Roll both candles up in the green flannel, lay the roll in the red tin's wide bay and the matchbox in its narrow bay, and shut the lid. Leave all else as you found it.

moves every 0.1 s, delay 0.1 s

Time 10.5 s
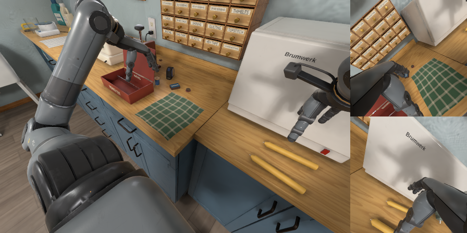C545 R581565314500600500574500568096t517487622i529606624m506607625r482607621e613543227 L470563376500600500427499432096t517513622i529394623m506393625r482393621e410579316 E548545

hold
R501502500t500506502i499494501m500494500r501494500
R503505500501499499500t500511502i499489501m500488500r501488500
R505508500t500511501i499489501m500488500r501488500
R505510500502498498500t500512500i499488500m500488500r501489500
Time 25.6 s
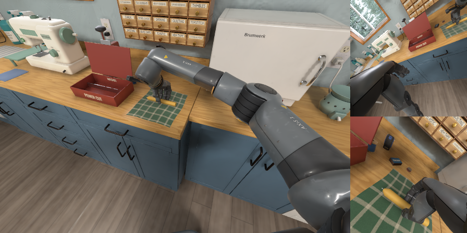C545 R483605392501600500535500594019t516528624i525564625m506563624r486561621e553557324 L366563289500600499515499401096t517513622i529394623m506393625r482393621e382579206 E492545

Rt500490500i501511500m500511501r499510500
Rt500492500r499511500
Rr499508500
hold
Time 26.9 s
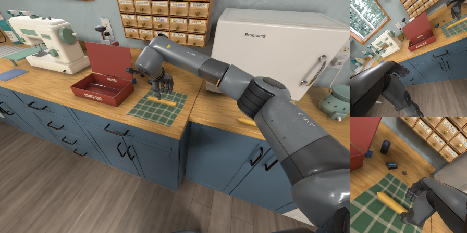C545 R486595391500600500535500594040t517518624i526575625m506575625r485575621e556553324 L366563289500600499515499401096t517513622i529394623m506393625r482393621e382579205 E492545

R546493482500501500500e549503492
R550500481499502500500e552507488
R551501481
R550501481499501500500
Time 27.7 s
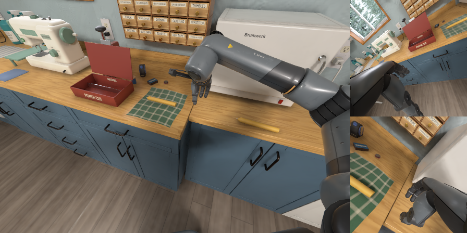C545 R527591375500600500538500593040t517518624i526575625m506575625r485575621e595552311 L366563289500600499515499401096t517513622i529394623m506393625r482393621e382579205 E492545

R550501481499501499500
R550500481499501499500
R549499481499502500500
R549500481
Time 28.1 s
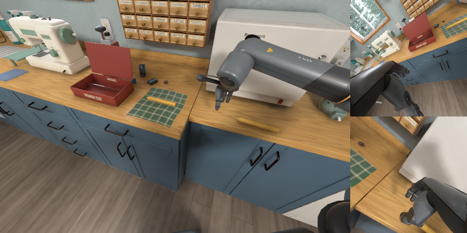C545 R549591367500600500540500592040t517518624i526575625m506575625r485575621e612546295 L366563289500600499515499401096t517513622i529394623m506393625r482393621e382579205 E492545

R550500481500501500500
R550500481500501500500
R549499481
R549499482499502500500
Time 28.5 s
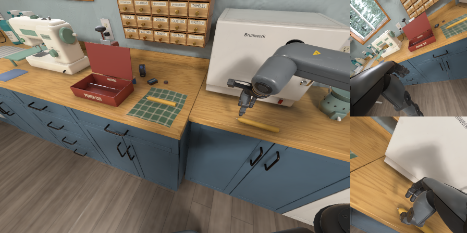C545 R571591359500600500541500591040t517518624i526575625m506575625r485575621e621534273 L366563289500600499515499401096t517513622i529394623m506393625r482393621e382579205 E492545

R546501483
R531507488500501500500
R515513494
R506511499
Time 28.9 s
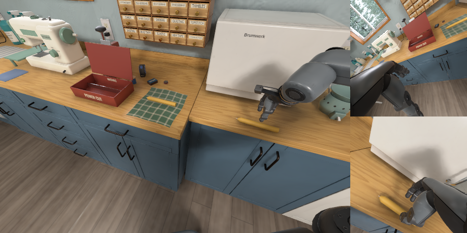C545 R587593353500600500542500591040t517518624i526575625m506575625r485575621e620520256 L366563289500600500515500401096t517513622i529394623m506393625r482393621e382579206 E492545

hold
R500500500
hold
hold
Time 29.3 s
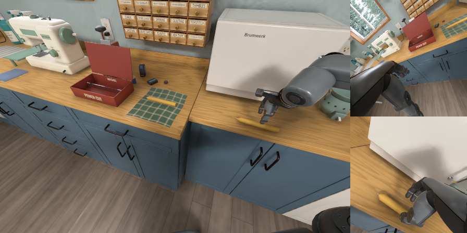C545 R587595352500600500543500590040t517518624i526575625m506575625r485575621e620520256 L366563289500600499515499401096t517513622i529394623m506393625r482393621e382579205 E492545

hold
R499508501
R499516502
R499521501
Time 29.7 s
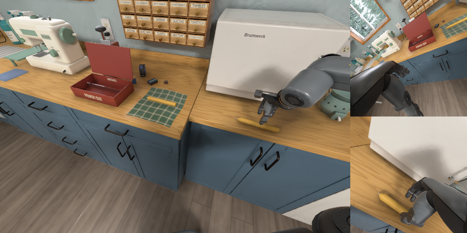C545 R587597353500600500543500591040t517518624i526575625m506575625r485575621e620520256 L366563289500600499515499401096t517513622i529394623m506393625r482393621e382579206 E492545

R500521501
R500518500
R500514500
R499508499
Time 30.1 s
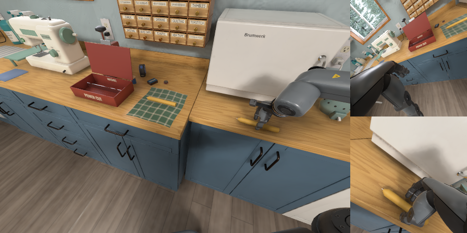C545 R587606353500600500543500590040t517518624i526575625m506575625r485575621e621524260 L366563289500600499515499401096t517513622i529394623m506393625r482393621e382579205 E492545

R500503500
R500500500
hold
Rt500503500i500498500m500497500r500497500
Rt500505500i500496500m500495500r500495500
Ri500496500m500495500
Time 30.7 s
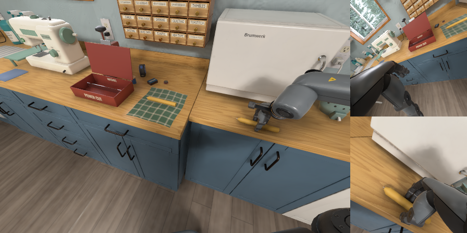C545 R587607353500600500543500590039t517519624i526575625m506574625r485575621e621525260 L366563289500600499515499401096t517513622i529394623m506393625r482393621e382579205 E492545

Rt500504500i500496500m500495500r500495500
Rt500504500i500496500m500495500r500495500
Rt500504500i500496500m500495500r500495500
Rt500504500i500496500m500495500r500495500
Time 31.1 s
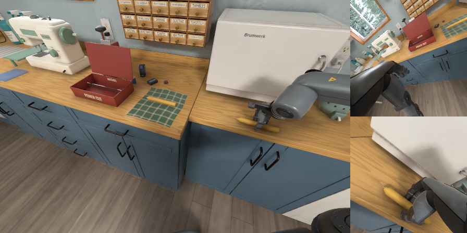C545 R587607353500600500543500590028t517524624i526570624m506568625r486568621e621525260 L366563289500600499515499401096t517513622i529394623m506393625r482393621e382579205 E492545

Rt500504500i500496500m500495500r500495500
Rt500504500i500496500m500495500r500495500
Rt500499500i500496500m500499500r500495500
Ri500496500r500499500
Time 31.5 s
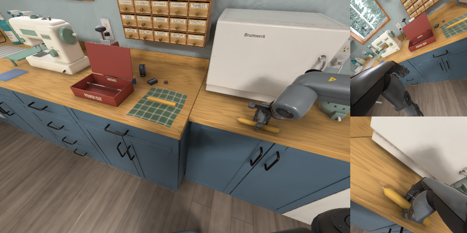C545 R587607353500600500543500590020t517527624i525564625m506563625r486562621e621525260 L366563289500600499515499401096t517513622i529394623m506393625r482393621e382579205 E492545

Ri500495500
Ri500497500
Rt500508498i500498499m500497499r500498499
Rt501515497i500496498m500496498
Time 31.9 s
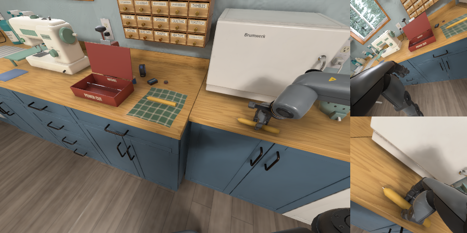C545 R587607353500600500543500590020t517525624i525562625m506563625r486562621e621525260 L366563289500600499515499401096t517513622i529394623m506393625r482393621e382579205 E492545

Rt501519495i499493497m500495498
Rt501516496i499492497m500495498
Ri499491497r500498499
R500500500
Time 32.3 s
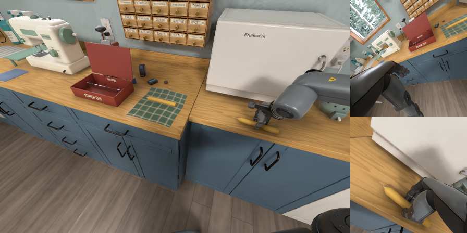C545 R587607353500600500543500590017t517529623i525562624m506562624r486561621e621525260 L366563289500600499515499401096t517513622i529394623m506393625r482393621e382579205 E492545

hold
hold
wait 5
R500488500 L504502507500502500500t500495501i499505501m500506500r501506500
R498475501 L509503515500504500500t500489502i499511501m500511500r501511500
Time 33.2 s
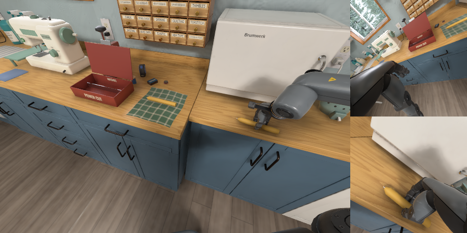C545 R587607353500600500543500590017t517528623i525562624m506562624r486561620e621525260 L366563290500600499514499401096t517513622i529394624m506393625r482393621e382579205 E492545

R489466503 L513505523500505500500i499511501m500512500r501512500
R477465506500499500500 L517507529500506500500t500488500i499512500m500512500r501512500
R463477510 L519508533501508500500t500489500i499512500m500512500r501512500
R452493513500499500500 L520508535501508500500t500490500i499512500m500512500r501512500
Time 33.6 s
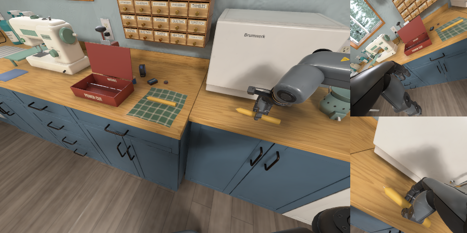C545 R578592355500600500542500591017t517528623i525562624m506562624r486561620e621526263 L374566302500600499504499400070t517497624i527411625m506409625r484410621e379575211 E492545

R447500515500499500500 L521508537500508500500t500488500i499512500m500512500r501512500
R447500515500499500500 L521508537500509500500t500488500i499512500m500512500r501512500
R447500514500499500500e483534552 L520509535501509499500t500490500i500505500m500511500r501510500
R447500513500498500500e475525550 L520508534501508499500t500492500i500505500m500505500r500505500
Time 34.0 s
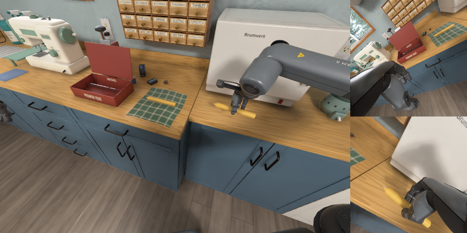C545 R557592360500600500541500591017t517529623i525562624m506562624r486561620e620540280 L382569316500600499493499400046t517485624i526424625m506422625r485423621e376569216 E492545

R447500513e471522548 L520508535501508500500t500498500i500503500m500503500r500503500e493476518
R447500513 L521508536501508500500t500497500
R447500514500499500500 L521507536501508500500t500498499i500503499m500502499
R447500514501498500500 L521508536501509499500t500489498i499507499m500504499
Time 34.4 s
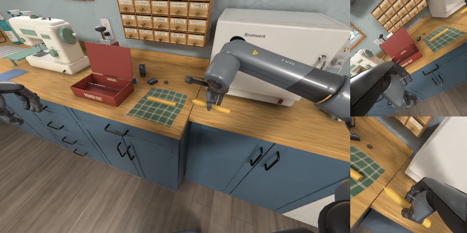C545 R534592366500600499539500592017t517529623i525562624m506562624r486561620e607550301 L391573331500600499480499402037t517481624i526427625m506427625r485427621e373558224 E492545

R448500513 L519508534502508499500t500499500i500499500m500501500e500477528
R449500512500499500500 L517507533502507499500i500498501m500499501e500504535
R449500513500498500500 L519507535502508499500e501523541
R447500514 L521508537501509500500i500499500e505525546
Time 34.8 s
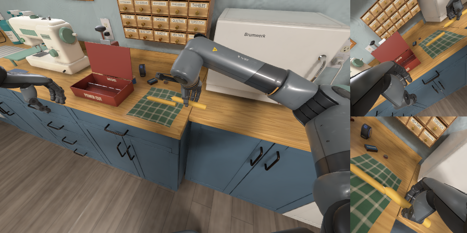C545 R512592372501600499537500593017t517529623i525562624m506562624r486561620e588554316 L399576346500600499469500405033t517478623i526428625m506428625r485427621e372550237 E492545

R448500514 L521508536501508500500
R449500513501499501500 L521507535501508500500
R452504512501498501500 L521507535501508500500
R456509511 L521507536501508500500
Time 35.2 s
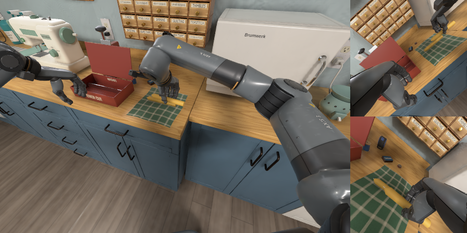C545 R489593378501600500536500593017t517529623i525562624m506562624r486561620e567554323 L408580362500600500457500410035t517479624i526428625m506427625r485427621e376559256 E492545

R471519508 L521508535501509500500
R487526504e488515499 L521508535501509500500
R498527501 L520507533501507500500
R501523500 L519505529501506500500
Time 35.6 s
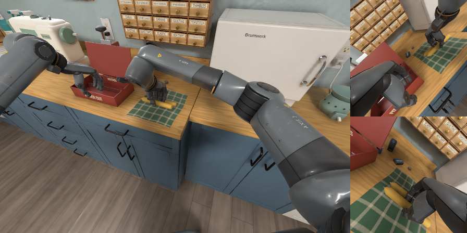C545 R478601380501600500535500594017t517529623i525562624m506562624r486561620e554556324 L417584378500600500446500416035t517479624i526428625m506427625r485427621e385563274 E492545

R501514500 L514504522501505500500
R500505499 L509504516501504500500
L504502508
hold
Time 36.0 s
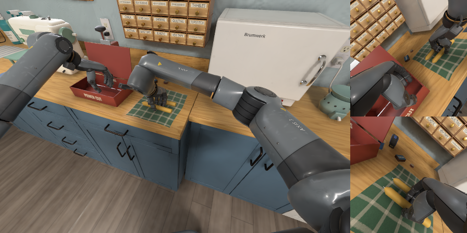C545 R478607381500600500535500594017t517529623i525562624m506562624r486561620e554560324 L423586387500600500440500420035t517479624i526428625m506427625r485427621e392563284 E492545

hold
hold
L500500500
hold
Rt501509498i500495499m500497499r500499500 L504501498
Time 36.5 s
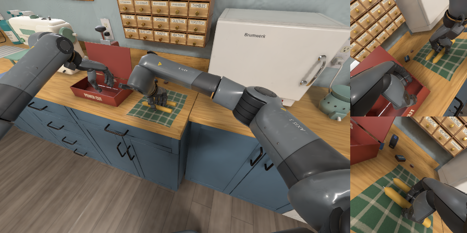C545 R478607381500600500535500594017t517529623i525562624m506562624r486561620e554560324 L423586387500600501440501420035t517479624i526428625m506427625r485427621e393563285 E492545

Rt500501500i500499500m500499500r500499500 L511502493
R500499500t500499500i500501500m500501500r500501500 L521504488499498500500
Rt500498500i500502500m500502500r500502500 L530506483499497501500
R500493500t500498500i500502500m500503500r500503500 L536509480498497501500
